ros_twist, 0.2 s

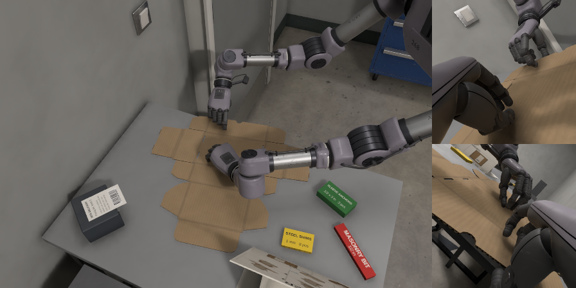R 608 -227 -6, 15 35 -93, 36 85 38, 31, tips 15 15 109, 24 78 109, 5 44 74, -11 40 66, -27 37 59. L 654 -70 18, 15 -49 -86, -25 82 -51, 5, tips 17 -41 123, 22 -60 126, 5 -61 126, -12 -61 122, -31 -62 109. Base. Camera 799 644 1012, -11 -61 -78, -97 24 -5

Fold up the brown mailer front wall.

right_twist: {linear: {x: 0.012, y: 0.029, z: 0.043}, angular: {x: -0.24, y: 0.11, z: 0.00}}
right_gripper: {position: 0.031}
right_thumb: {thumb_x: 0.000, thumb_y: 0.000, thumb_z: 0.000}
right_index: {index_x: 0.000, index_y: 0.000, index_z: 0.000}
right_middle: {middle_x: 0.000, middle_y: 0.000, middle_z: 0.000}
right_ring: {ring_x: 0.000, ring_y: 0.000, ring_z: 0.000}
right_little: {little_x: 0.000, little_y: 0.000, little_z: 0.000}
left_twist: {linear: {x: 0.000, y: 0.000, z: 0.000}, angular: {x: 0.00, y: 0.00, z: 0.00}}
left_gripper: {position: 0.045}
left_thumb: {thumb_x: 0.000, thumb_y: 0.000, thumb_z: 0.000}
left_index: {index_x: 0.000, index_y: 0.000, index_z: 0.000}
left_middle: {middle_x: 0.000, middle_y: 0.000, middle_z: 0.000}
left_ring: {ring_x: 0.000, ring_y: 0.000, ring_z: 0.000}
left_little: {little_x: 0.000, little_y: 0.000, little_z: 0.000}
cmd_vel: {linear: {x: 0.000, y: 0.000}, angular: {z: 0.00}}
